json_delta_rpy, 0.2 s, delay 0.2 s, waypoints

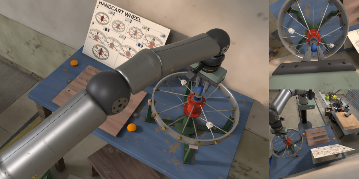R 732 -290 235, 17 -4 -98, 26 97 0, 20. Camera 37 -334 916, 61 26 -75, 48 -87 9

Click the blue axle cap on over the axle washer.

{"arm": {"position": {"x": -1.5, "y": -0.4, "z": -10.5}, "rotation": {"roll": -0.1, "pitch": -0.4, "yaw": 0.5}, "grip": 0.00}}
